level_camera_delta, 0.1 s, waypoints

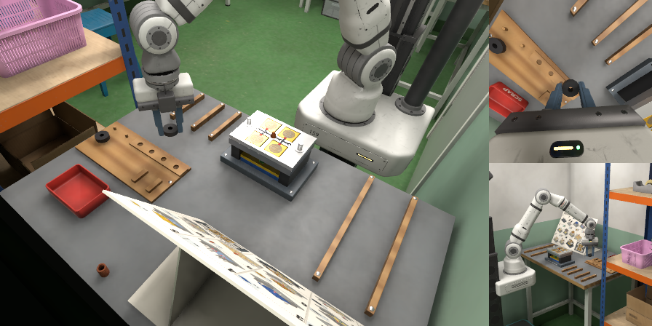R -142 458 517, 0 100 0, 95 0 31, 31. Camera 545, 4 74 67, 100 -6 0

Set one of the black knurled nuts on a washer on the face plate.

R572475507500459500470
